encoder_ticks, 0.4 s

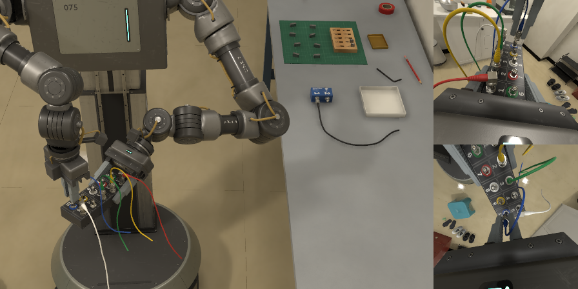R joints 114 0 -122 78 -64 30 40, 579 -54 281, -1 0 -100, 79 61 0, 13. L joints 40 31 -61 126 -20 -53 -116, 519 16 228, 68 -62 -40, -67 -74 0, 70. Torso joints 806. Camera 1764 173 1424, -76 7 -65, 8 100 1
3344,2046,665,2932,1321,2391,2507,13,2499,2404,1355,3477,1821,1450,732,70,806

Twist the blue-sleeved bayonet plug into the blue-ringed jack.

3339,2048,670,2928,1315,2386,2532,0,2496,2405,1357,3479,1828,1451,723,60,806
